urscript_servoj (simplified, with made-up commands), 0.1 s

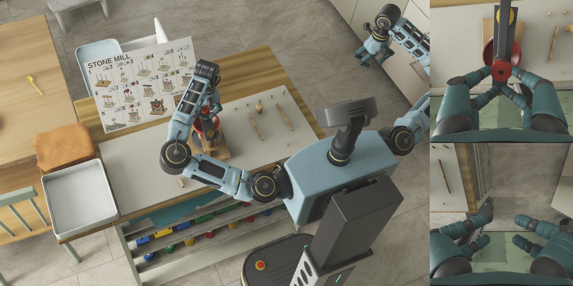R joints 126 72 -97 103 -72 114 -57, 407 -359 298, 0 0 -100, 1 -100 0, 34, tips 19 -25 109, 19 25 110, -19 25 109, -19 -26 110. L joints 111 57 -94 101 -76 101 -49, 464 256 228, 0 0 -100, -7 -100 0, 26, tips 18 21 131, 19 -21 131, -19 -7 126, -19 7 126. Torso joints 715. Base. Camera -533 636 1649, 51 -21 -83, -37 -93 1
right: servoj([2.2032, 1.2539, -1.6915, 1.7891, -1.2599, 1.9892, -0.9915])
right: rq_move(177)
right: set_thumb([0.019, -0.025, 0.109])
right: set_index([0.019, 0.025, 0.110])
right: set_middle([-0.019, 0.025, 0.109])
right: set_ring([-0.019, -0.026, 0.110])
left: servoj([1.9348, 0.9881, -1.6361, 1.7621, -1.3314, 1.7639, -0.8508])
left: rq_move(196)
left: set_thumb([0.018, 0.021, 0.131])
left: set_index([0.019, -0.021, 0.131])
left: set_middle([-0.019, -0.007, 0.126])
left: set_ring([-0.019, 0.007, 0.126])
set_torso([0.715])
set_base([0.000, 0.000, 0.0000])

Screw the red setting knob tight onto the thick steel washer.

right: servoj([2.2029, 1.2516, -1.6917, 1.7880, -1.2597, 1.9890, -0.9906])
right: set_thumb([0.019, -0.027, 0.110])
right: set_index([0.019, 0.025, 0.109])
left: servoj([1.8957, 1.0079, -1.5960, 1.7481, -1.3570, 1.7809, -1.4392])
left: rq_move(230)
left: set_thumb([0.018, 0.009, 0.127])
left: set_index([0.019, -0.005, 0.125])
left: set_middle([-0.019, -0.006, 0.126])
left: set_ring([-0.019, 0.006, 0.125])
set_base([0.000, 0.000, 0.0001])
